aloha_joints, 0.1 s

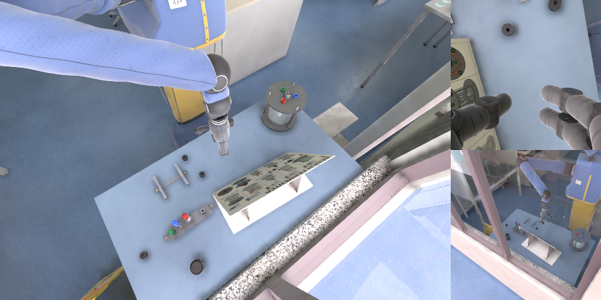R joints 118 36 -126 123 -62 9 10, 641 -179 188, 0 2 -100, -95 32 1, 34, tips 0 -29 176, 15 27 178, -15 27 178. Torso joints 789. Base. Camera 962 -373 922, -35 24 -90, 55 83 0
[2.062, 0.633, -2.205, 2.139, -1.074, 0.158, 0.180, 0.22, 0.000, -0.029, 0.176, 0.015, 0.027, 0.178, -0.015, 0.027, 0.178, 0.789, 0.000, 0.000, 0.000]

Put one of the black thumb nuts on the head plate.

[2.005, 0.719, -2.197, 2.119, -1.114, 0.106, -0.145, 0.22, 0.000, -0.029, 0.176, 0.015, 0.028, 0.178, -0.015, 0.027, 0.178, 0.789, 0.000, 0.000, 0.000]
